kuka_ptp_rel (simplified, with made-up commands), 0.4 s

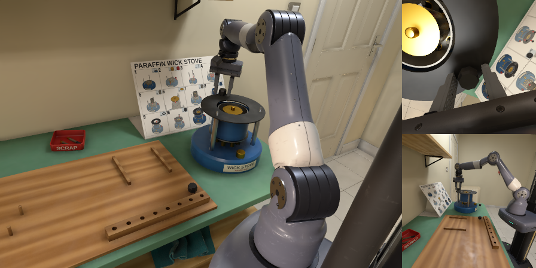R joints 38 50 47 0 83 -153, 527 -360 217, 1 0 -100, 90 43 1, 40. Torso joints 497. Base. Camera -44 524 650, 51 -69 -51, -77 -64 10

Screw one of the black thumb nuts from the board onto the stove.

PTP_REL {A1 -0.06, A2 -0.02, A3 0.15, A4 -0.05, A5 -0.05, A6 0.01}
GRIP(20.4)
